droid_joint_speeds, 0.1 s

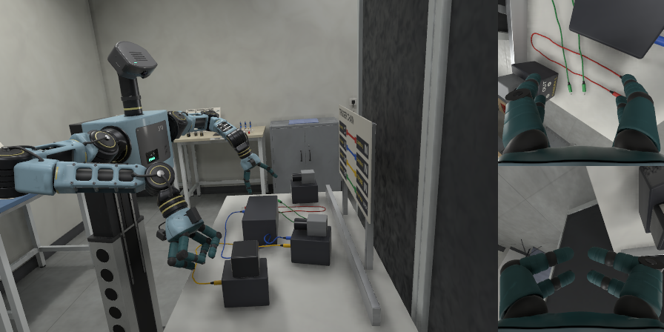R joints 41 96 -51 127 55 -63 -32, 461 -432 1045, 51 -25 -82, 29 95 -11, 16, tips 19 -16 109, 19 16 109, -19 16 109, -19 -16 109. L joints 52 84 -67 136 53 -74 85, 413 310 991, 40 11 -91, -80 -45 -40, 112, tips 19 66 132, 19 -65 132, -19 -65 132, -19 65 132. Torso joints 777. Base. Camera 747 -1011 1434, -27 93 -26, 96 26 -8

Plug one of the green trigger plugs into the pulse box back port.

[0.00, 0.00, 0.00, 0.00, 0.00, 0.00, 0.00, 0.86, 0.000, 0.000, 0.000, 0.000, 0.000, 0.000, 0.000, 0.000, 0.000, 0.000, 0.000, 0.000, -0.20, 0.20, -0.15, -0.10, -0.59, 0.45, 0.13, 0.03, 0.000, -0.065, -0.008, 0.000, 0.064, -0.005, 0.000, 0.063, -0.006, 0.000, -0.054, -0.007, 0.000, 0.000, 0.000, 0.00]
